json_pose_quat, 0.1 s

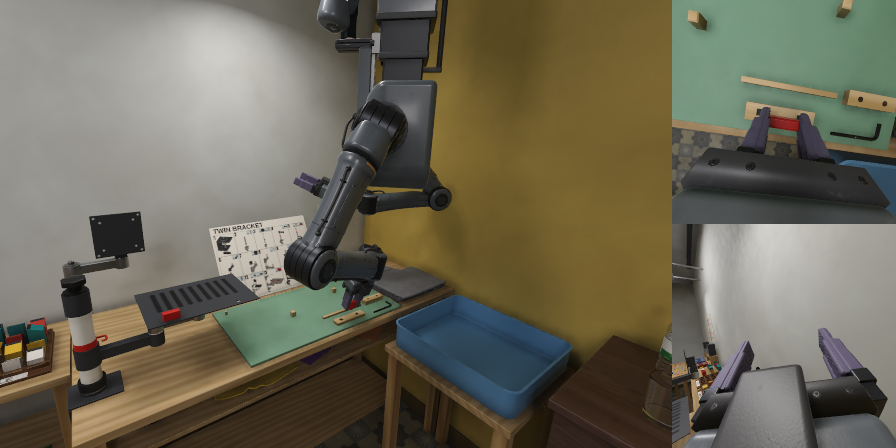R 376 -238 1212, 92 8 39, 6 -100 6, 94. L 120 12 831, 28 -25 -93, -67 -74 0, 39. Base. Camera -27 1059 1394, 19 -95 -26, -98 -20 2
{"right": {"position": [0.376, -0.238, 1.212], "rotation": [0.008, -0.551, -0.042, -0.833], "gripper": 0.094}, "left": {"position": [0.120, 0.012, 0.831], "rotation": [0.068, 0.916, -0.352, 0.178], "gripper": 0.039}, "base": [0.000, 0.000, 0.000]}

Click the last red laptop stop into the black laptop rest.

{"right": {"position": [0.376, -0.237, 1.211], "rotation": [0.008, -0.551, -0.041, -0.833]}, "left": {"position": [0.147, 0.055, 0.853], "rotation": [0.067, 0.917, -0.351, 0.178], "gripper": 0.029}}
